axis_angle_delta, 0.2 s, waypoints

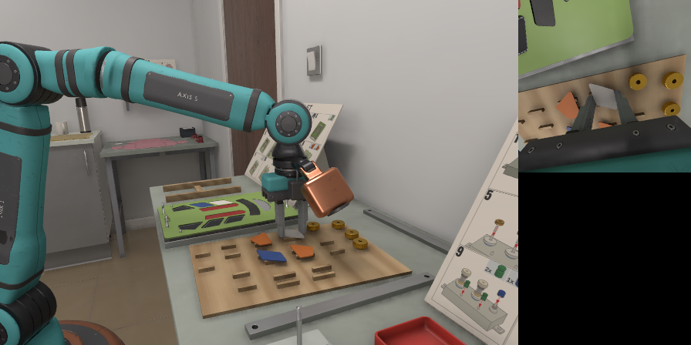R 558 -492 26, 0 0 -100, 93 -36 0, 36. Camera 112 -980 310, 58 78 -24, 79 -61 -4

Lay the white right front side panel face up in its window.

position: 0.0 0.0 0.3; rotation: 0.05 0.08 1.00 0.8; gripper: 3.2
